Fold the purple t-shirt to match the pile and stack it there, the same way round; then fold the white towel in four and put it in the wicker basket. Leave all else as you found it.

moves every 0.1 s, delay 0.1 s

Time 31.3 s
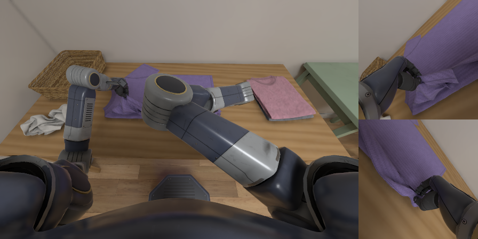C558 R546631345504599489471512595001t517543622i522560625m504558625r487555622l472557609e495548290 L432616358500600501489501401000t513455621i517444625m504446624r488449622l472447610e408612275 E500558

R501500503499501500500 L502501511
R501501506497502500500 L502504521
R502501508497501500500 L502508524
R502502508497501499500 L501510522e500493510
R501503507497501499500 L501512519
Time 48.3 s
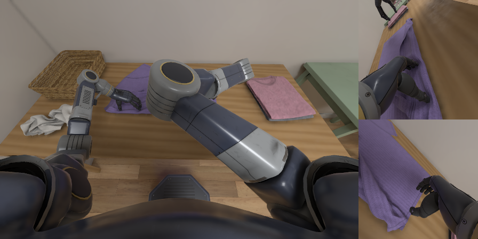C558 R545617366500600500484500599055t515512624i521582625m504582625r487582622l472584609e498543293 L429642357501600500400501492096t515510624i521398625m504396625r487396622l472398603e408606285 E500558

L500499490
L500499491500500500500
L500499492
L501500493
L501500494
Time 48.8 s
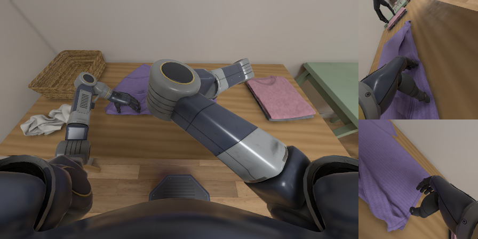C558 R545617366500600500484500599055t515512624i521582625m504582625r487582622l472584609e498543293 L428642353502600500400502493096t515510624i521398625m504396625r487396622l472398603e407608281 E500558

L500499496
hold
L501499499
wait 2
L501496499500499500500m500501500
L501493499500497500500t500499501i500499500r500501500
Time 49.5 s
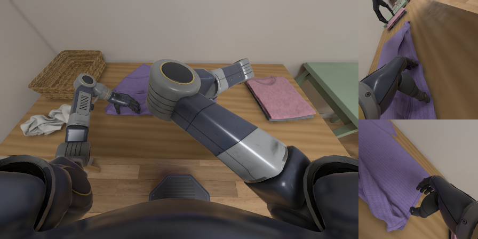C558 R545617366500600500484500599055t515512624i521582625m504582625r487582622l472584609e498543293 L428642351502600500400502493096t515510624i521398625m504396625r487396622l472398603e407609280 E500558

L501491499500496500500
L501490499500496500500t500499500r500502500l500502501
L500489500500496500500t500494502i500502501m500502500r500506500l500505502
L500488501500495500500t500498501i500502500r500502500l500501501
L500488501500494500500t500496501i500502501m500501500r500503500l500502501
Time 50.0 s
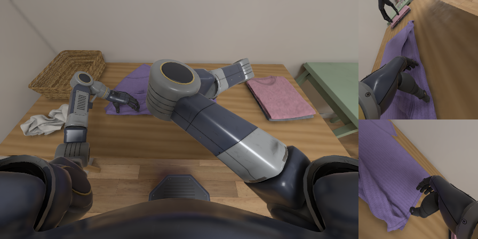C558 R545617366500600500484500599055t515512624i521582625m504582625r487582622l472584609e498543293 L428637351502600500401502486095t515507624i521398625m504397625r487399622l472400605e407609279 E500558

L500488500500493500500t500500499m500503500r500500499l500500501
L499488501500489500500t500500499i500499499
L498487502500484500500t500499499i500502499m500505500r500502500l500502501
L497487503500482501500t500498500i500503499m500503500
L497487503500482501500t500494501i500501500r500504500l500502501
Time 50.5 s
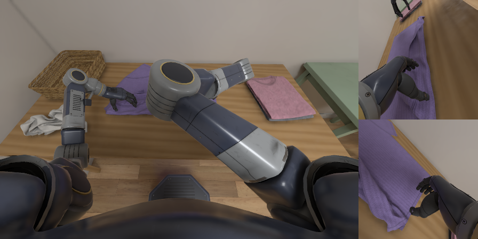C558 R545617366500600500484500599055t515512624i521582625m504582625r487582622l472584609e498543293 L427631353502600500405502467088t515504624i521402626m504402625r487401621l472403606e407610278 E500558

L495487504500482500500t500483501i500507501m500504500r500503500
L494487504500482500500t500498500i500503500m501500500r500504500l500503501
L493488505500482501500t500494500i500505500m500503500l500502501
L492488506500482501500t500503499i500500499m500503500r500503500l500502501e497498498
L492488507500482500500i500503500m500505500r500503500l500502501
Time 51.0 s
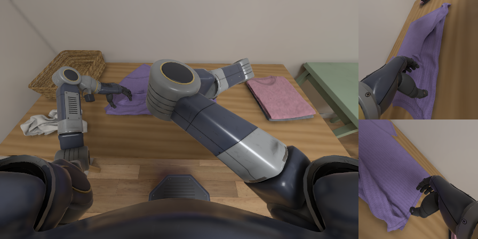C558 R545617366500600500484500599055t515512624i521582625m504582625r487582622l472584609e498543293 L424624355501600500422501437074t515495625i521408626m504405625r488407621l472406608e407611275 E500558

L491488507500483500500t500499500m500501500r500504500l500504501
L490489507500484500500t501485500i500508501m500504500
L490489507500484501500t500497500i500504500m500505500r500504500l500503501
L491490507500485501500
L491490507500486501500t500499500i500501500r500503500l500503500
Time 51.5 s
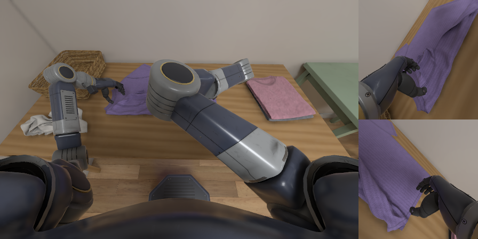C558 R545617366500600500484500599055t515512624i521582625m504582625r487582622l472584609e498543293 L418619360501600500447500415058t516486625i521415626m504412625r488412621l472411609e406610276 E500558

L491491506500487500500t500501500i500501500m500503500l500502500
L491493506500488500500t500496500m500501500r500502500l500502500
L492494506500490501500t500501500i500501500m500503500r500502500
L493494505500491501500t500495500i500501500m500502500
Lt500489499i500505500m500504500
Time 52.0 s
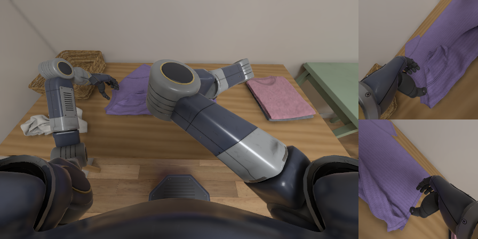C558 R545617366500600500484500599055t515512624i521582625m504582625r487582622l472584609e498543293 L413615364500600500468500405057t515488625i521416626m504416625r488416621l472414610e405608278 E500558

L500498500t500502500i500501500m500501500
L501499499501500500500
Lm500499500
hold
Ri500501500
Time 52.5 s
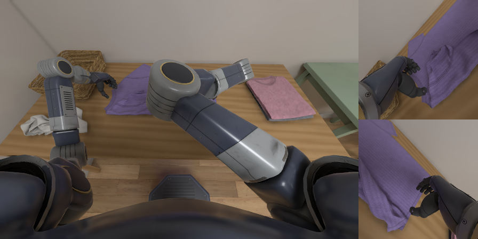C558 R545617366500600500484500599055t515512624i521582625m504582625r487582622l472584609e498543293 L412614365500600501473501404056t515488625i521417626m504418626r488417621l472415610e405608278 E500558

Rt516506501i501511500m500504501r500501500
Rt542530493i502529495m500520502r500511500l499503499
Rt552552477i504549481m500545496r498532496l495513495
Rt534567460i504545475m500558481r496550485l492524489
Rt501563456i503524483m501545476r496543481l491529482
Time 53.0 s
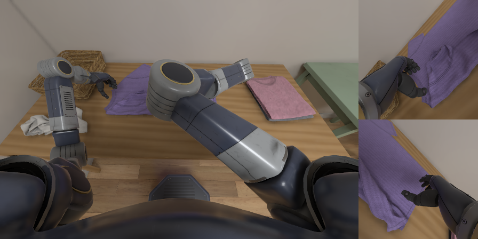C558 R545617366500600500484500599055t567551611i524624614m504618625r486606620l469593606e498543293 L412614365500600501473500404057t515489625i521417626m504417626r488417621l472415610e405608278 E500558

Rt485541471i502509492r498522486l493522483
Rt487518487i501506494m500505496r499509492l497508493
Rt492504499i501501500m500490508l499503498
Rt495493510i502492507m500447523r501476514l501492506
Rt490485516i502478518m501403498r505421513l506459516
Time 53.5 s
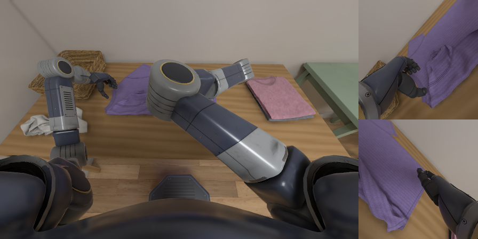C558 R545617366500600500484500599024t558602575i527641600m504642612r483640602l461619590e498543293 L412614365500600501473500404057t515489625i521417626m504417626r488417621l472415610e405608278 E500558

Rt482480516i502474518m501410455r507401472l514425494
Rt479485509m499450442r505433443l514432460
Rt485492505i500489505r502479448l519469455
Rt494497500l505495474
Rt498497502m500500494l499500490
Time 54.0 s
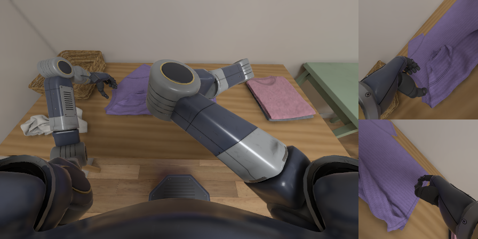C558 R545617366500600500484500599000t533581595i529611621m505539569r490538562l478537562e498543293 L412614365500600501473500404057t515489625i521417626m504417626r488417621l472415610e405608278 E500558

R499500499t500498500m500501495
R487500495498499499500l500501497e494498492
R474500490495498497500e484505481
R466499487493498496500e479511474
R463499485493498496500
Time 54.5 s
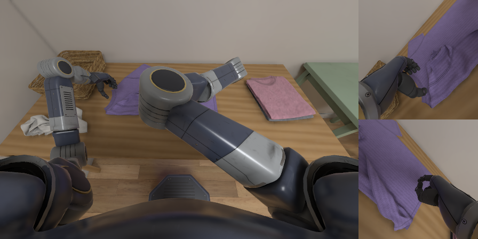C558 R537617363502600495482505598000t532579594i529610621m505540564r490538559l478537555e494543288 L412614365500600500473500404057t515489625i521417626m504417626r488417621l472415610e405608278 E500558

R461500485492497496500e483513474
R459500485491497495500e484519474
R459500485490497494500e488515478
R459500485490497494500e492506482
R461500486490497494500
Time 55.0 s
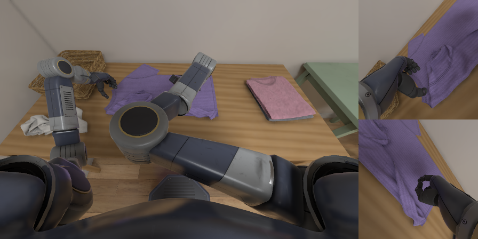C558 R515617355513597479479523595000t532579594i529610621m505540563r490538559l478538555e485551274 L412614365500600501473500404057t515489625i521417626m504417626r488417621l472415610e405608278 E500558

R463500487489496494500
R467500489489496494500
R472500492489497494500
R478501494489497495500
R483501496489496495500
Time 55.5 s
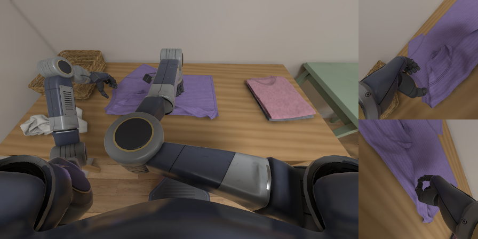C558 R497617349526588461477545586000t532579594i529610621m505540563r490538559l478538555e484553270 L412614365500600501473500404057t515489625i521417626m504417626r488417621l472415610e405608278 E500558

R489503497492497496500e505501512
R493506498496499498500
R495511499
R497517499
R498520499
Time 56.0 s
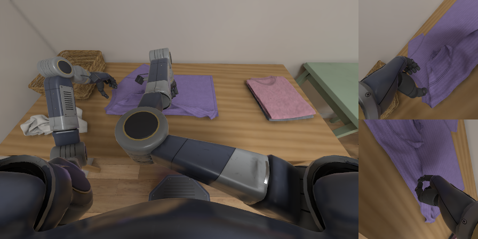C558 R492621348532582453477555581000t532579594i529610621m505540563r490538559l478538555e485555274 L412614365500600501473501404057t515489625i521417626m504417626r488417621l472415610e405608278 E500558

R498521499
R499519499
R500517499500500500500e502506504
R501510499e502503505
hold
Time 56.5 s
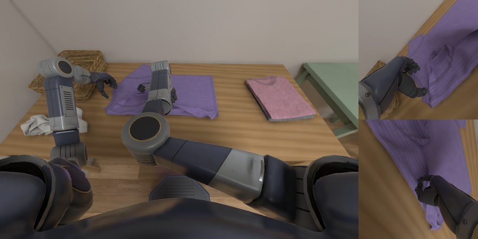C558 R491632347532582453477555580000t532579594i529610621m505540563r490538559l478538555e486561275 L412614365500600501473501404057t515489625i521417626m504417626r488417621l472415610e405608278 E500558

R501499499
hold
hold
hold
R511499501
R520499502
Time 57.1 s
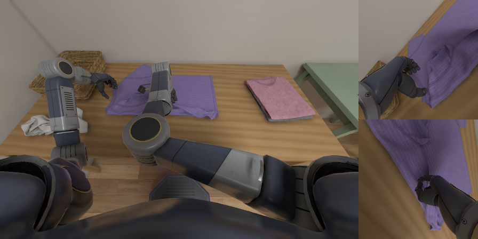C558 R491632348532582453477555580000t532579594i529610621m505540563r490538559l478538555e486562275 L412615365500600500473500404057t515489625i521417626m504417626r488417621l472415610e406608278 E500558

R524499503
R524499503
R524499502e503497507
R524499500e502495504
R524499499
